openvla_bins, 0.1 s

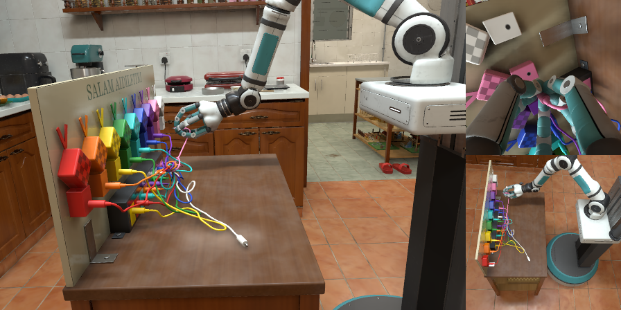R -175 -85 1184, -90 41 14, 11 54 -83, 5, tips 0 -9 145, 8 -2 143, 4 8 143, -6 11 145, -15 -6 143. Base. Camera 1184, -4 -96 -28

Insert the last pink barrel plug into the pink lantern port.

126 128 129 128 127 128 59 128 128 128 128 128 128 128 128 128 128 128 128 128 128 128 128 128 128
